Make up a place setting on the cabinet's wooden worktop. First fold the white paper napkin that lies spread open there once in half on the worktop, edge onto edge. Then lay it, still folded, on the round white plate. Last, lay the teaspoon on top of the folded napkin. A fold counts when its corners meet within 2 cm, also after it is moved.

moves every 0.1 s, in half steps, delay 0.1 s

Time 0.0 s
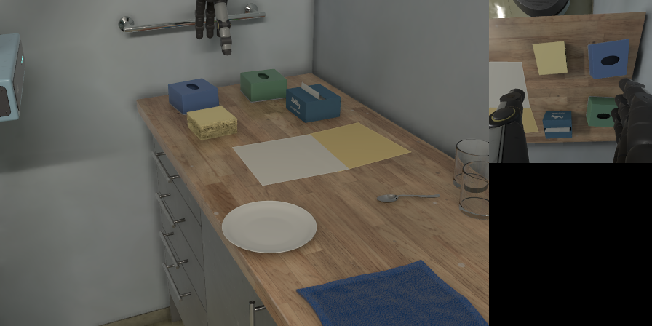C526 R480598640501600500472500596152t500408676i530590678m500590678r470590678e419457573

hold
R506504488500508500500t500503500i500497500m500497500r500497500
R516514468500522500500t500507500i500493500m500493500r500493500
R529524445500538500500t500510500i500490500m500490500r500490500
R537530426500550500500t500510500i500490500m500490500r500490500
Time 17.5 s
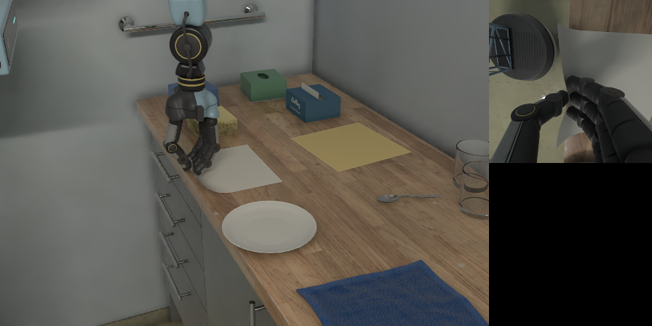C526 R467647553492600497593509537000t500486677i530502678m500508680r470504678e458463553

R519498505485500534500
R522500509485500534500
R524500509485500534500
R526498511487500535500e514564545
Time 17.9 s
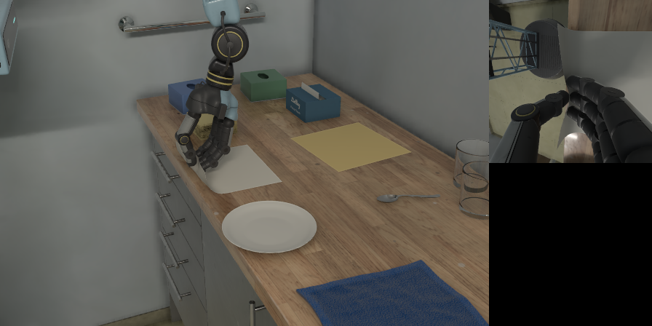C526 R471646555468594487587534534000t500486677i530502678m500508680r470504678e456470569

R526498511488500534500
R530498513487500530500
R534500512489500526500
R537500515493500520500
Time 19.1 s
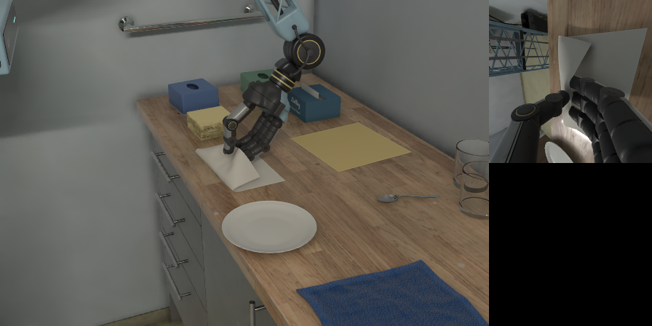C526 R493644563442578477573562528000t500486677i530502678m500508680r470504678e464497576

R533498513502500493500
R520500507
R507500502500500497500
hold
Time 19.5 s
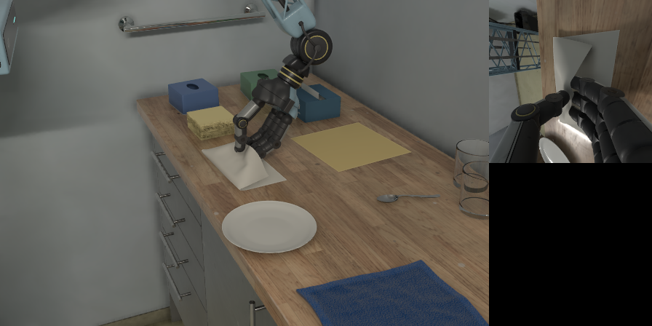C526 R498644565445581478575559529000t500486677i530502678m500508680r470504678e465498576

hold
hold
hold
hold
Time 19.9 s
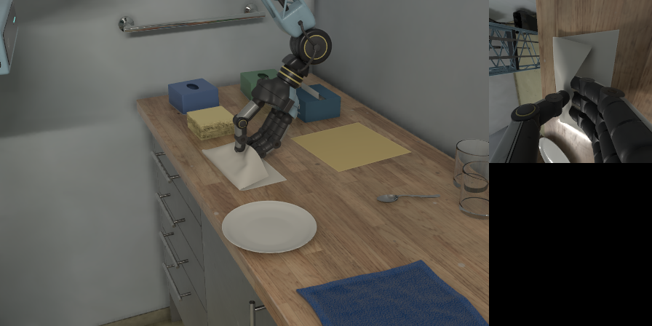C526 R498644565446581478576558529000t500486677i530502678m500508680r470504678e465497576

R511500502502496499500
R525500503502494499500e499512506
R534502505500492497500
R535504506500492497500
R529508505
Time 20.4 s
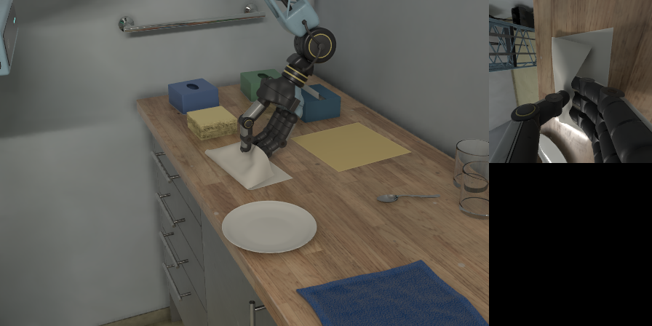C526 R503644566448582477575557533000t500486677i530502678m500508680r470504678e465499577

R522514506
R516520505
R509518506
R503512500
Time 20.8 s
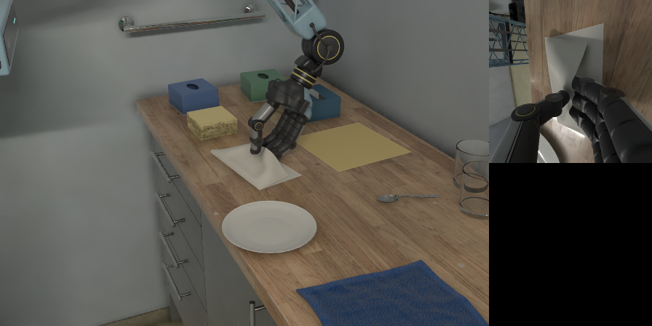C526 R508647567449582476575557534000t500486677i530502678m500508680r470504678e466504576

R503504500
hold
hold
R498490501511494504500
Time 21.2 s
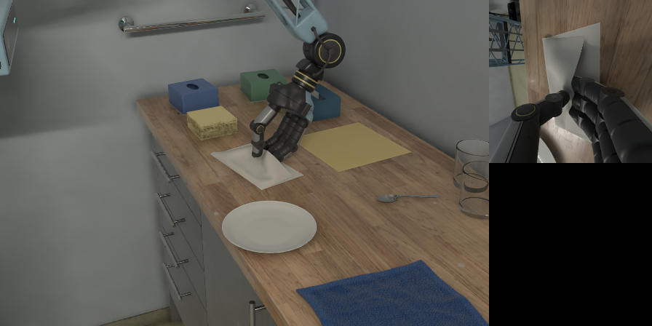C526 R508649568449582476575557534000t500486677i530502678m500508680r470504678e467506576

R497480502520490510500
R498474501528486514500
R498474501531486517500
R502474503531486517500
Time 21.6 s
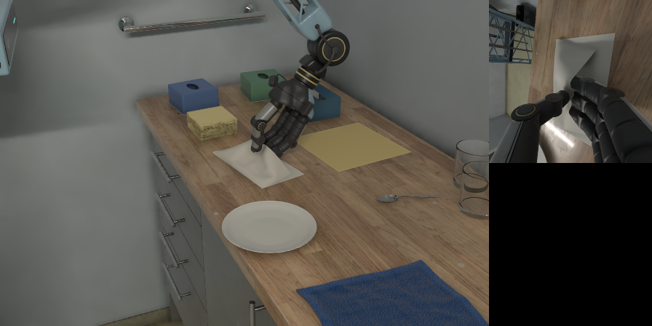C526 R508645568444581484567556548000t500486677i530502678m500508680r470504678e469503570

R508476504527488515500
R518484504517494509500
R524494505506498505500
R517500502502500503500
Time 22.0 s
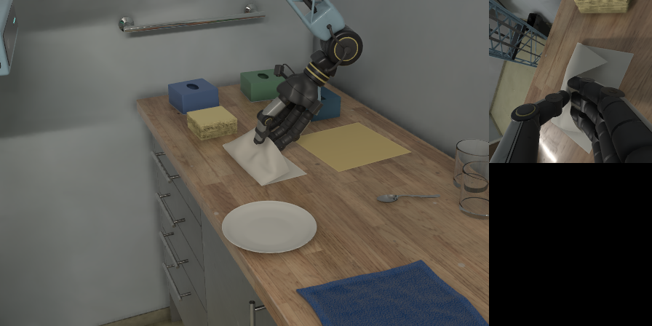C526 R510640569438578492559553561000t500486677i530502678m500508680r470504678e473504561

hold
hold
hold
hold
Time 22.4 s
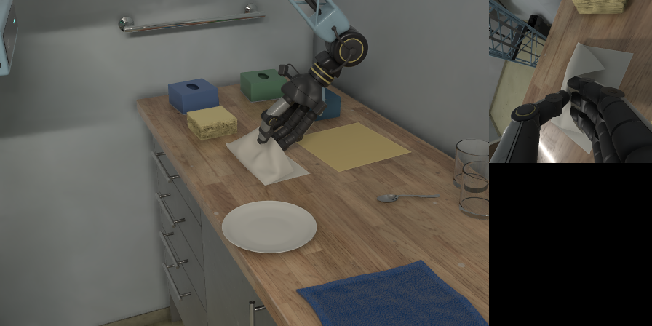C526 R512640569437577492558553562000t500486677i530502678m500508680r470504678e474506560

hold
R512504506491504494500
R521510511483510491500
R526514518479514489500
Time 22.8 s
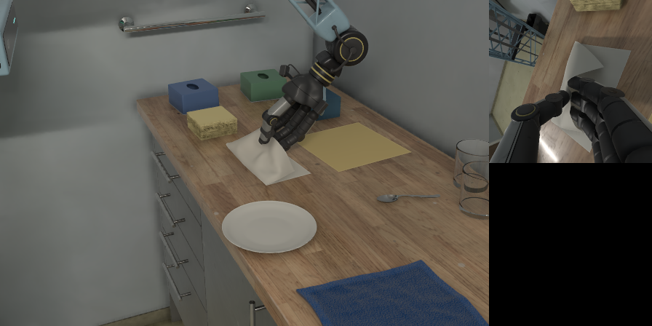C526 R513641570439579491561554558000t500486677i530502678m500508680r470504678e474507561

R529514515477514487500
R532512516482510489500
R532508516487506493500
R531506517494504495500
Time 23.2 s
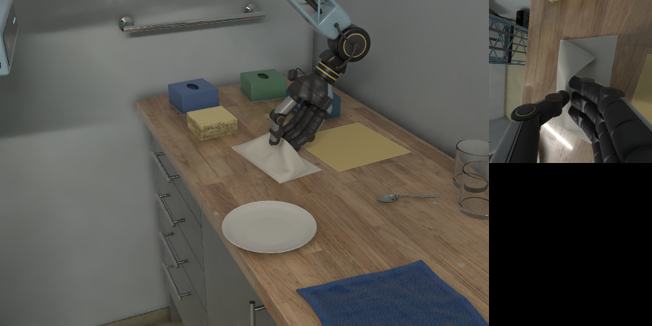C526 R520644574444581484570556544000t500486677i530502678m500508680r470504678e472512567

R532502516
R533500513
R530500513
R524500512
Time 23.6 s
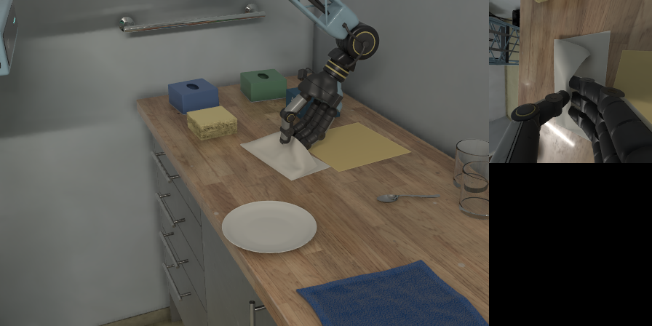C526 R527644577445582484571556542000t500486677i530502678m500508680r470504678e473519568

R518500511
R518500511
R519500508
R519502508
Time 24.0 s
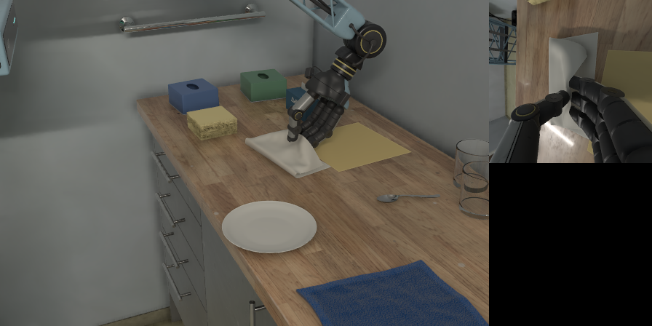C526 R531644579445582484571556542000t500486677i530502678m500508680r470504678e474525567

R516500508
R509500506
hold
hold
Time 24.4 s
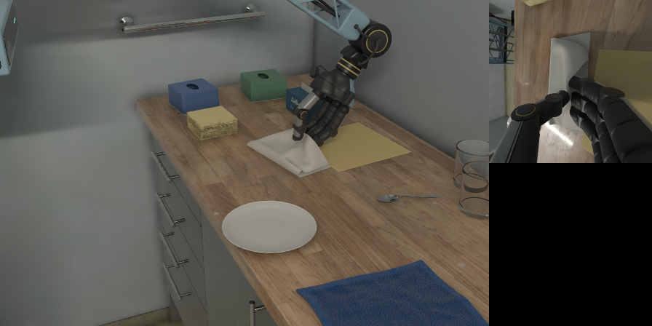C526 R534644581445582484571556542000t500486677i530502678m500508680r470504678e474531566

hold
R499502498500498500500
R493502498497492500500
R486506498494486499500
R487510503493488498500
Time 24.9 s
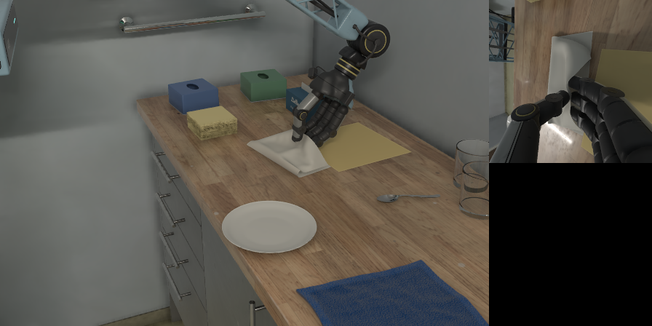C526 R533645580446582481570556544000t500486677i530502678m500508680r470504678e474531567

R495514504494494495500
R502516503494500495500
R500518503495500496500
R500512503496500498500
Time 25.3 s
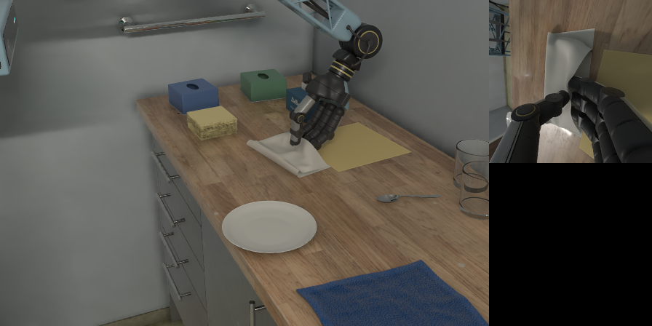C526 R532648581449582475570557544000t500486677i530502678m500508680r470504678e472531571

hold
hold
hold
hold
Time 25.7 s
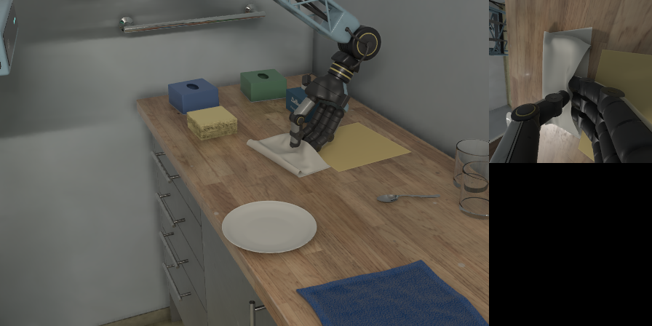C526 R532649581450582474570557544000t500486677i530502678m500508680r470504678e472532572

hold
R500498503t500502499i500503500m500497498r500503500
R501496504502500499500t500492500i500514501m500508499r500513501
R501494504500500497500t500482499i500521500m500515498r500525500
R502494503502500496500t500480499i500523500m500521499r500520500
R504494505502500496500t500484499m500515499r500515499
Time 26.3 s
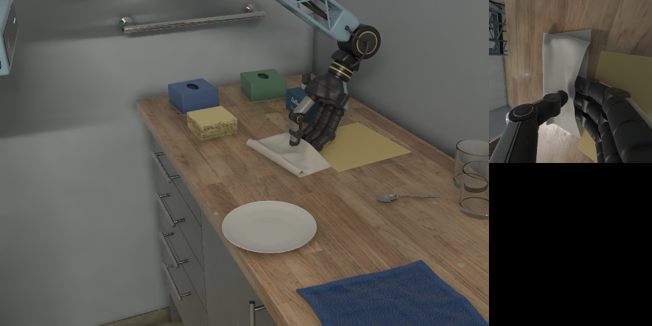C526 R532648582450583474570556544010t500481677i530513679m500514679r470515679e472531572

R508492507502498496500i500513500m500513500r500510500
R516492511504498492500t500495500r500507500
R521490514504500489500m500505500
R521486514505500486500
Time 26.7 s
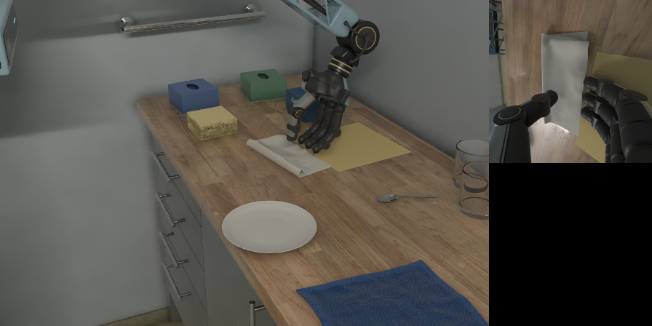C526 R534647583454585475572552546043t500465676i530531678m500532679r470532678e471528573

R518480511506498485500e489454518
R506462505508498481500e477414533
R496448498509498478500e462386542
R483440491510498477500e455370534
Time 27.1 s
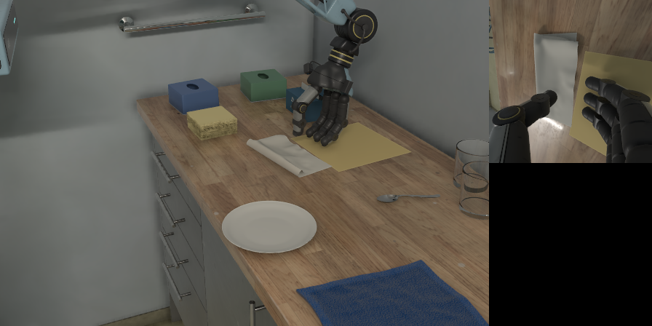C526 R538643586463591479577542548046t500465676i530533678m500534679r470534678e469517576

R471448485510498477500e456374521
R463456481511500479500e453380514
R452462476511500479500e452386504
R442466474511500479500e453388491
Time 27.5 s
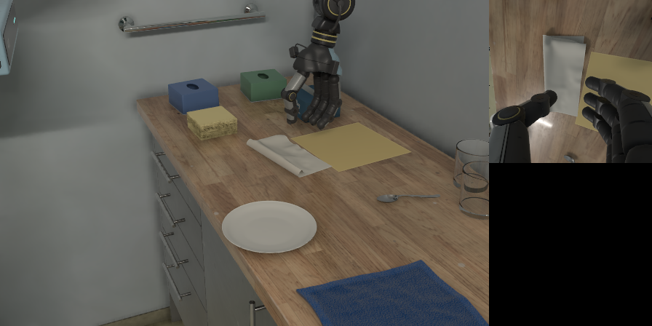C526 R533632583479597487582525552046t500465676i530533678m500534678r470534678e459491581

R443472471511500482500e462400474
R448476474511500484500e472416463
R465486484506500491500e481446472
R484494492502500496500
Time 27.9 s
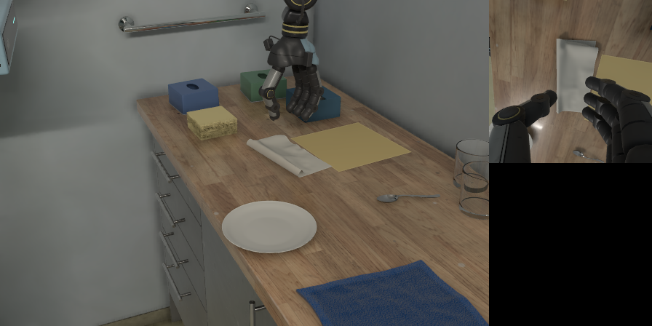C526 R522626578493600496584508554046t500464676i530533678m500534678r470534678e451470577

hold
hold
R500500500500498500500t500501500i500499500m500499500r500499500
R498502501501488502500t500504500i500495500m500495500r500496500
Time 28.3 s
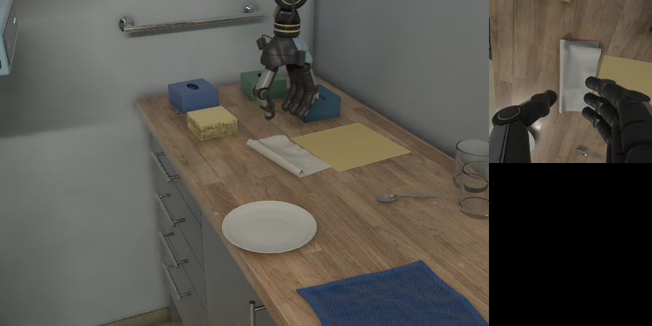C526 R520625577495600497584506554046t500464676i530533678m500534678r470534678e450467575

R498504504501474502500t500508500i500492500m500492500r500492500
R499508506502456503500t500510500i500490500m500489500r500490500
R498508507504440505500t500512500m500489500r500489500
R496510508504430505500t500505500i500494500m500494500r500494500
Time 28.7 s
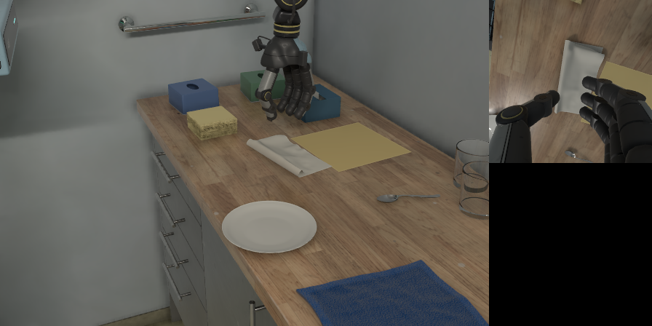C526 R520626578495600496573506568033t500471676i530526678m500527679r470527678e452467572

R496512508505426504500t500505500i500495500m500495500r500495500
R496512511505426504500t500505498i500496499m500496499r500497499
R496512508505426504500t500502500i500498500m500498500r500498500e516506475
R496512508505426506500t500503499i500498499m500498499r500498499e516508478
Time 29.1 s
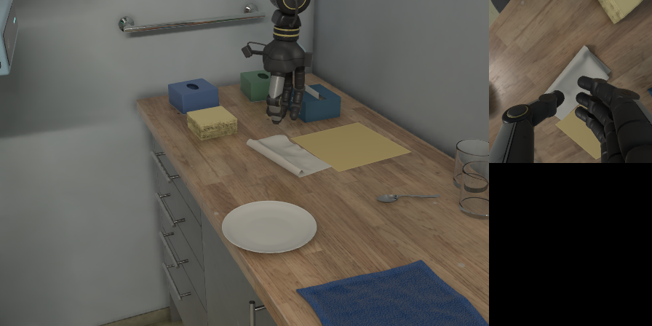C526 R519629580493600496528506596018t500478676i530520678m500519678r470520678e456468566

R494512509505426506500t500500501i500499500m500501500r500499500
R496512508505426504500
R496510508505426504500m500501500
R496510508506426505500
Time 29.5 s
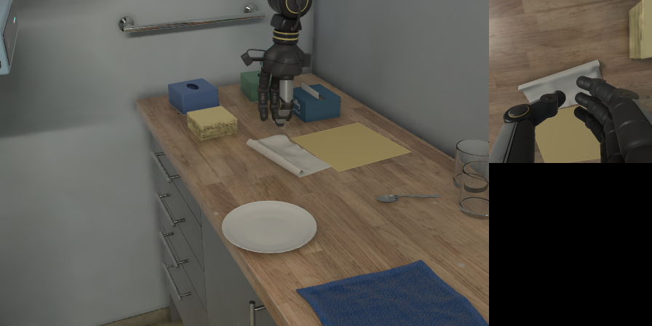C526 R518631582492600495474503596016t500479676i530518678m500518678r470518678e459470561

R496512511507428510500
R497512510508428511500
R496512508508428511500e523524467
R497512510508428511500e521524471
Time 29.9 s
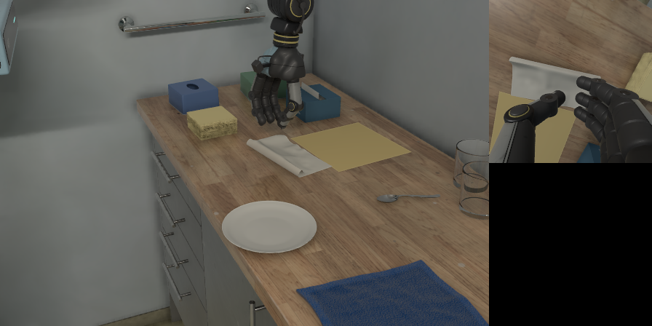C526 R517634584489599494428496569016t500479676i530518678m500519678r470518678e464473554

R496512511508428511500e522528473
R496512508510428513500e521530471
R497512510510426513500
R494512509510426513500
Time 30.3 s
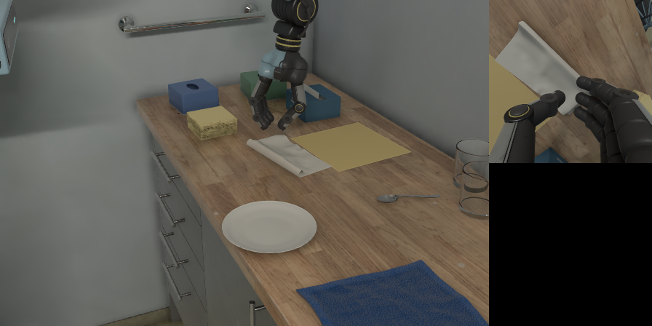C526 R516636585484598493404486522016t500479676i530518678m500519678r470518678e468479548

R496512511510428510500
R496514508508428511500
R498516507508432511500e520538480
R498532507506454508500e522546476
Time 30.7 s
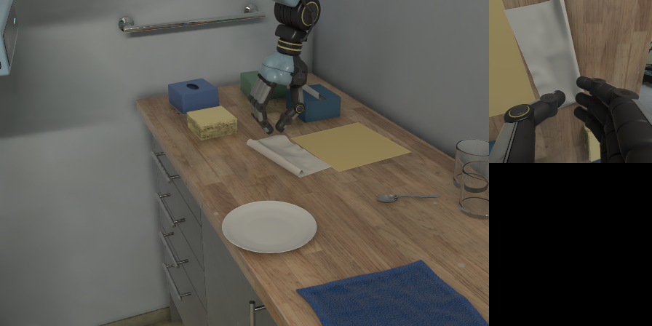C526 R515639587480597489408477469016t500479676i530518678m500519678r470518678e472485544

R496546505502478503500e520550487
R497546502e513540500
R498534501502498499500e506522505
R500522500502500499500e505516506
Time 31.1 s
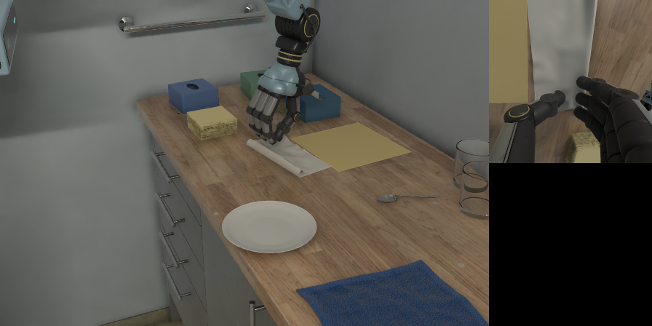C526 R515647588479597486418474449016t500479676i530518678m500519678r470518678e476495541

R499518498e504514502
R500512500
hold
Rt500497501
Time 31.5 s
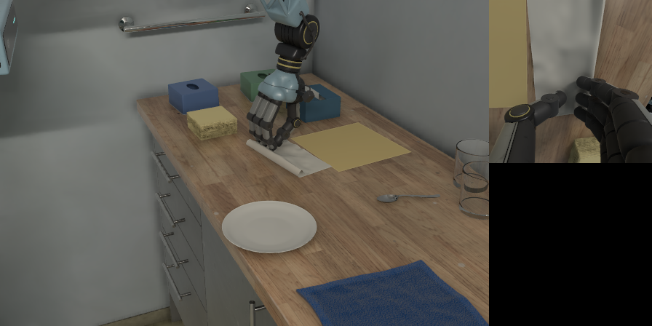C526 R515650588480597487418476448014t500482675i530518678m500519678r470518678e476497542

hold
Rt500496501
hold
Rt500494502i500501500m500501500r500502500
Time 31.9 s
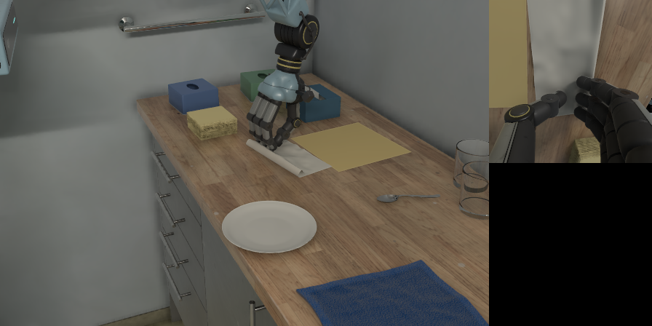C526 R515650588480597487418476448014t500482675i530518678m500519678r470518678e476497542

R495504496502500499500t500490502i500505500m500505500r500505500
R492504493505500494500t500484502i500508500m500508500r500508500e500488480
R488504491506500491500t500479502i500511500m500510500r500510500e499484473
R488504491507500490500t500475501i500511500m500511500r500511500e498480474
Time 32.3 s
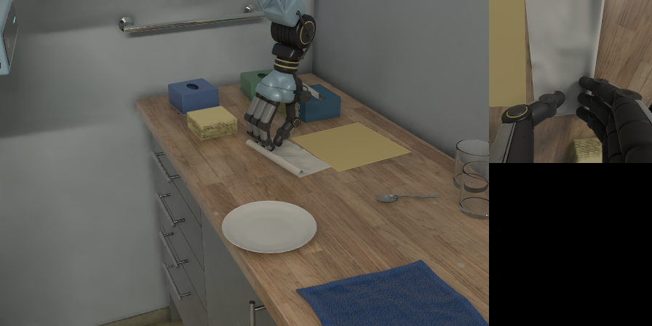C526 R514650588483598489417480448024t500477675i530524678m500524678r470524678e476495540

R491504494506500491500t500477501i500508500e497482482
R491504494504502495500t500480501
R489506496502502496500
R491506494502500496500t500491501
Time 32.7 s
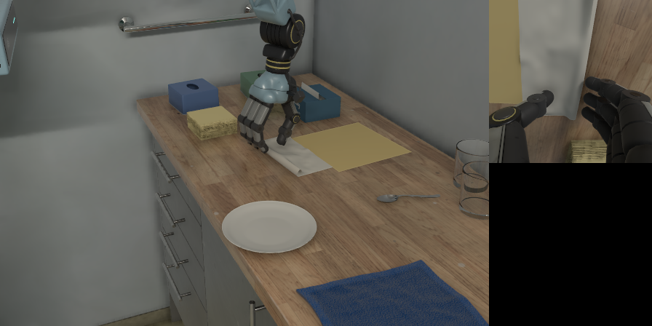C526 R513650587489599493416487447052t500457675i530533678m500533678r470533678e475491536

R492506496t500495501
R492506496502500499500t500498501
R492506496504500495500t500502501
R491506494504500492500t500504501
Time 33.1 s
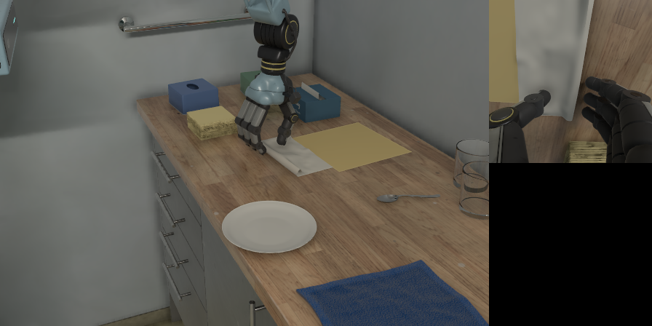C526 R511650586493600495416491447057t500453676i530533678m500533678r470533678e474488536

R490506493507500487500t500507501
R492504493511500484500t500508501
R494502495509500488500t500508500
R497500500504500495500t500507500
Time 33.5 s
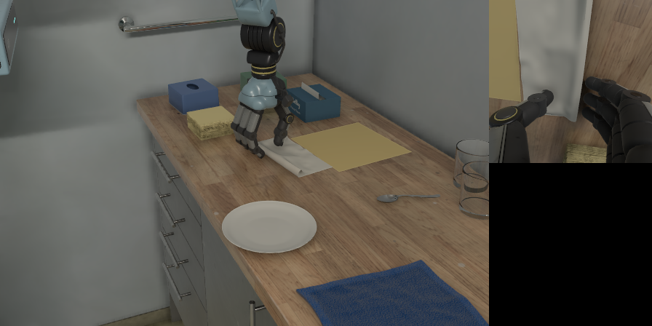C526 R510651585503600502416503446051t500459677i530533678m500533678r470533678e472483537

Rt500504499
hold
R500500500t500502499m500499500r500499500
R502492499494502509500t500505500i500496500m500496500r500496500
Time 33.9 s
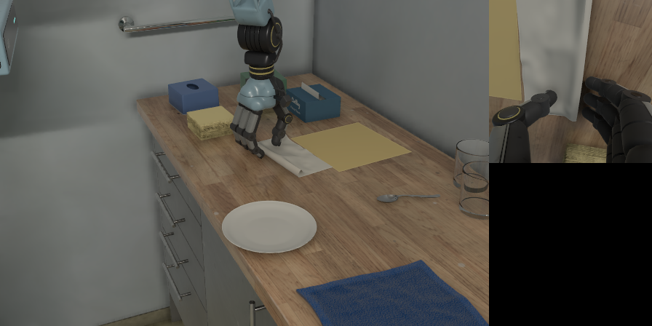C526 R510651585504600502416504447046t500465676i530533678m500534678r470533678e471481538

R503482500487504520500t500505500m500495500r500495500
R514480505487504525500t500505500i500495500m500495500
R523484513487502525500t500505500i500496500m500495500r500495500
R525496516489500521500t500502500i500499500m500499500r500499500
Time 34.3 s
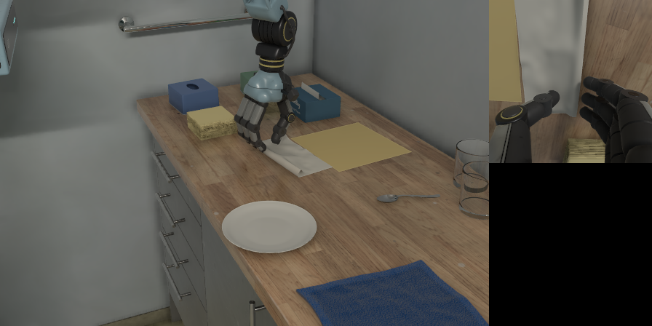C526 R511648585491599494415489449036t500469676i530529678m500529678r470529678e474486534

R525506516491500514500t500508498i500497499m500497499r500496499
R518514511494500509500t500501500i500498500m500499500r500499500
R509516506t500504499m500498500r500498500
R504514502t500498501i500501501m500501501r500501501
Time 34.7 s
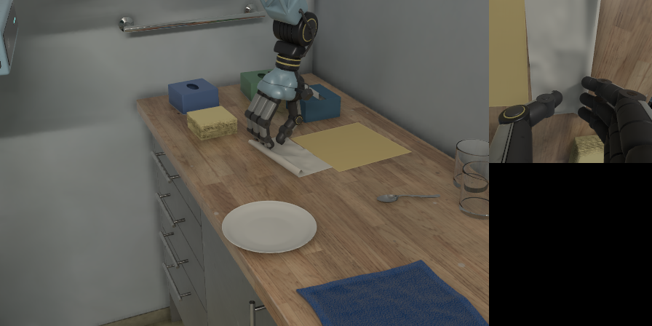C526 R516649588481597488416477450029t500474675i530526677m500526678r470526678e477496536

Ri500500501m500500501r500500501
Ri500499500
Rt500496502i500499500m500499500
Rt500495502
R497502500500500497500t500492502i500502500m500502500r500502500
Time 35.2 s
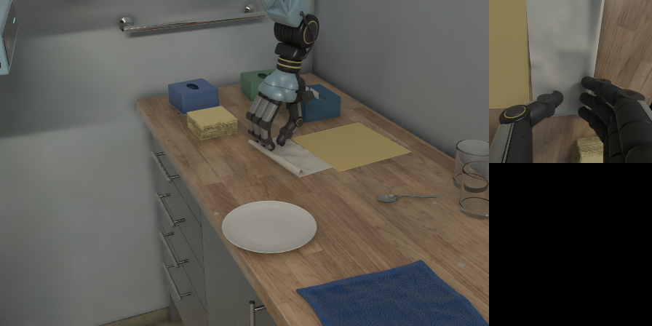C526 R516650588481598488416478450028t500475675i530526678m500526678r470526679e477498537

R496504498502500496500t500487502i500505500m500505500r500506500
R494504495504500495500t500485501i500506500m500506500r500507500
R494506495505500494500t500485501i500505500
R494506495504500492500t500486501
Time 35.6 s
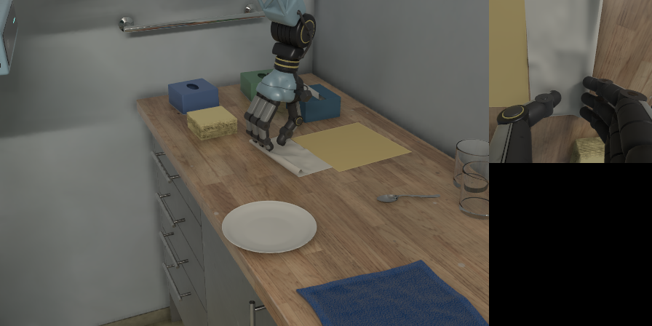C526 R515649588484598490416481449037t500470676i530530678m500530678r470530679e477495536

R494506495504500492500
R493508498504500492500
R494508495506500491500
R494510495507500487500
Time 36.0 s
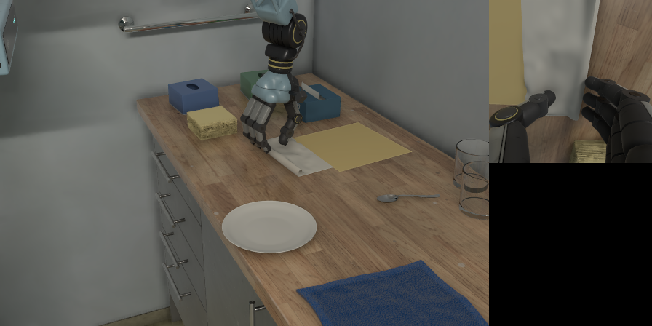C526 R514650587490599493415488449047t500462675i530532678m500532678r470533679e475491536

R496510495509500486500t500496502
R496510498507500490500t500500501i500498499m500498499r500497499
R497508500504500495500t500508499i500495499m500495499r500494499
Rt500515496i500492498m500492498r500491498
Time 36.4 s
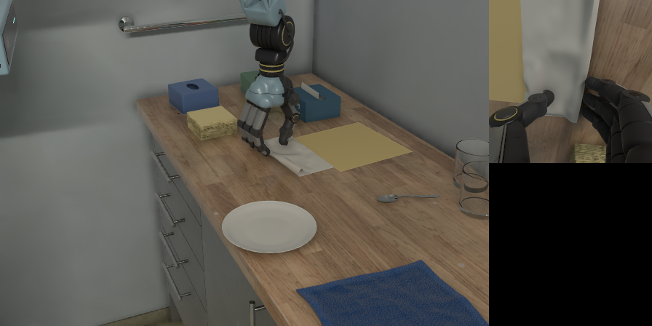C526 R514651587500600500414500448049t500460676i530532678m500532678r470532678e474486536

Rm500493499
Rt500509498i500495499m500495499r500495499
Rt500503500i500497500m500497500
Rt500499502i500498501
